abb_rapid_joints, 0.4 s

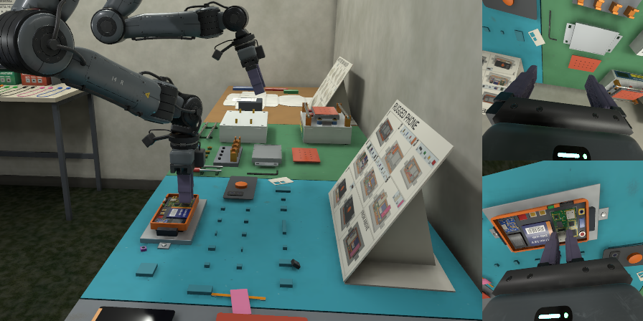R joints -22 30 -52 107 1 -69 57, 118 -119 52, 0 0 -100, 1 100 0, 16. L joints -41 -3 3 139 -8 -79 3, 276 248 256, 34 0 -94, 0 100 0, 94. Torso joints 743. Base. Camera 313 -1079 458, -6 95 -31, 100 7 1
T_ROB_R: MoveAbsJ [-22.3,30.5,-51.7,106.5,0.7,-69.1,57.4], vmax, fine, tool0;
T_ROB_R: g_MoveTo 16.3;
T_ROB_L: MoveAbsJ [-40.5,-2.9,3.3,139.4,-7.7,-78.6,3.2], vmax, fine, tool0;
T_ROB_L: g_MoveTo 94.0;
Set_torso [743.3];
Set_base [0.0,0.0,0.0];

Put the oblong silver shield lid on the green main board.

T_ROB_R: MoveAbsJ [-21.4,30.4,-52.4,105.1,0.0,-68.2,58.6], vmax, fine, tool0;
T_ROB_R: g_MoveTo 12.5;
T_ROB_L: MoveAbsJ [-40.5,-3.3,3.5,139.5,-7.8,-78.7,2.8], vmax, fine, tool0;
